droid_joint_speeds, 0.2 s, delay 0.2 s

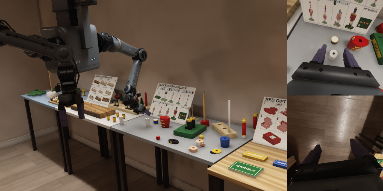R joints -28 110 14 125 -68 6 134, 349 -417 1160, 0 0 -100, 0 100 0, 94. L joints 39 69 -126 111 16 -87 -23, 169 506 895, 23 73 -64, 96 -30 0, 56. Torso joints 611. Base. Camera 1230 -1268 1532, -50 83 -23, 86 50 -7

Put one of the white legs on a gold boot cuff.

[0.01, -0.01, -0.01, 0.00, -0.01, 0.00, -0.01, 0.00, -0.22, -0.08, 0.21, -0.17, 0.02, 0.06, -0.03, 0.41, -0.001, 0.000, 0.000, 0.00]
